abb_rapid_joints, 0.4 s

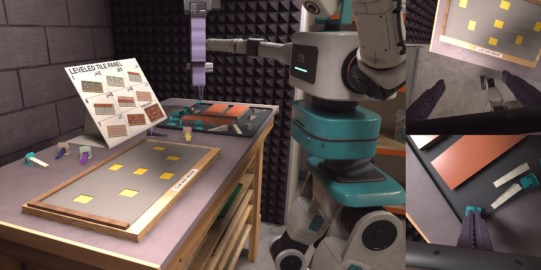R joints 102 71 -103 39 -86 92 -150, 409 -708 959, 1 0 -100, 89 45 0, 3. L joints 140 40 -116 82 125 -103 37, 458 268 1192, 0 0 -100, 0 -100 0, 128. Torso joints 362. Base. Camera 482 929 1277, -5 -95 -31, -100 5 -1
T_ROB_R: MoveAbsJ [102.0,71.3,-103.2,39.0,-86.2,91.5,-149.7], vmax, fine, tool0;
T_ROB_R: g_MoveTo 3.0;
T_ROB_L: MoveAbsJ [139.6,40.5,-116.3,82.0,124.6,-103.5,37.1], vmax, fine, tool0;
T_ROB_L: g_MoveTo 128.0;
Set_torso [362.3];
Set_base [0.0,0.0,0.0];

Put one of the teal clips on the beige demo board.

T_ROB_R: MoveAbsJ [105.3,70.2,-102.6,37.3,-88.4,95.0,-150.4], vmax, fine, tool0;
T_ROB_R: g_MoveTo 0.2;
Set_base [-0.1,0.0,0.0];
